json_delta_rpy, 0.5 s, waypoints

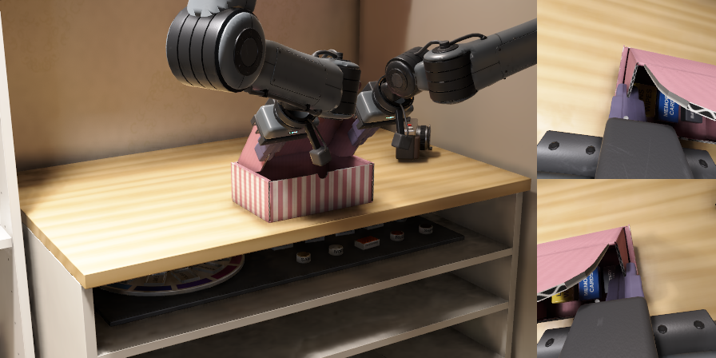R 348 -99 120, 74 0 -67, -1 -100 -1, 2. L 348 94 120, 74 0 -67, 1 -100 1, 2. Base. Camera -960 805 527, 84 -46 -29, -48 -87 -1

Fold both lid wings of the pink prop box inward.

{"right": {"position": {"x": 0.7, "y": -0.2, "z": -0.1}, "rotation": {"roll": 0.1, "pitch": -0.1, "yaw": -0.1}, "grip": 0.00}, "left": {"position": {"x": 1.0, "y": -0.3, "z": 0.0}, "grip": 0.23}, "base": {"forward": 0.1, "left": 0.0, "turn_left": 0.0}}
